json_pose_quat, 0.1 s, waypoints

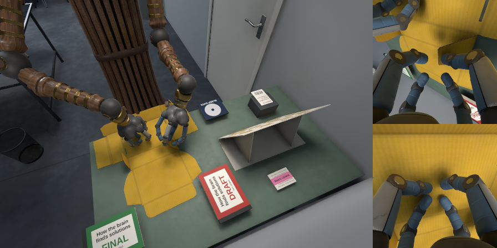R 581 -57 19, -1 25 -97, 69 70 17, 28, tips 0 -20 172, 28 0 177, 0 28 177, -21 -1 173. L 699 57 97, 35 -51 -79, -64 49 -60, 43, tips 0 30 179, 32 0 179, 0 -32 179, -32 0 179. Base. Camera 1153 -15 849, -55 21 -81, 38 92 -2
{"right": {"position": [0.581, -0.057, 0.019], "rotation": [0.051, -0.370, -0.921, -0.113], "gripper": 0.028, "thumb": [0.000, -0.020, 0.172], "index": [0.028, 0.000, 0.177], "middle": [0.000, 0.028, 0.177], "ring": [-0.021, -0.001, 0.173]}, "left": {"position": [0.699, 0.057, 0.097], "rotation": [0.055, -0.390, 0.861, -0.322], "gripper": 0.043, "thumb": [0.000, 0.030, 0.179], "index": [0.032, 0.000, 0.179], "middle": [0.000, -0.032, 0.179], "ring": [-0.032, 0.000, 0.179]}, "base": [0.000, 0.000, 0.000]}

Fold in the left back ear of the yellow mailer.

{"right": {"position": [0.581, -0.054, 0.008], "rotation": [0.052, -0.368, -0.921, -0.119], "gripper": 0.040, "thumb": [0.000, -0.030, 0.178], "index": [0.030, 0.000, 0.178], "middle": [0.000, 0.030, 0.178], "ring": [-0.031, 0.000, 0.178]}, "left": {"position": [0.697, 0.032, 0.049], "rotation": [0.026, -0.392, 0.834, -0.387], "thumb": [0.000, 0.032, 0.179]}}
